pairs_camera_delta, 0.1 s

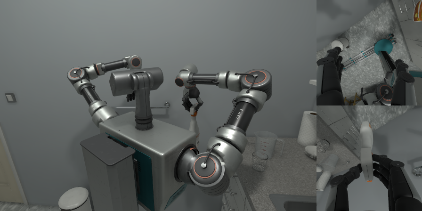R 206 12 1062, 21 79 58, -85 -14 50, 18, tips 0 -22 144, 23 14 147, 0 14 146, -23 14 147. L -123 -31 1110, 4 95 32, 72 19 -66, 126, tips 0 76 145, 23 -74 147, 0 -74 147, -23 -74 147. Base. Camera 722, -4 -95 -32

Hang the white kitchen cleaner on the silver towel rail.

R: position x=-2 y=-3 z=-2 rotation rx=+0.1 ry=+0.1 rz=-0.1 grip=-15 thumb thumb_x=+0 thumb_y=+24 thumb_z=-11 index index_x=+0 index_y=-15 index_z=-6 middle middle_x=+0 middle_y=-15 middle_z=-6 ring ring_x=+0 ring_y=-14 ring_z=-5 | L: position x=-2 y=+0 z=-1 rotation rx=+0.0 ry=+0.0 rz=-0.1 | base forward=-34 left=+46 turn_left=+5.5
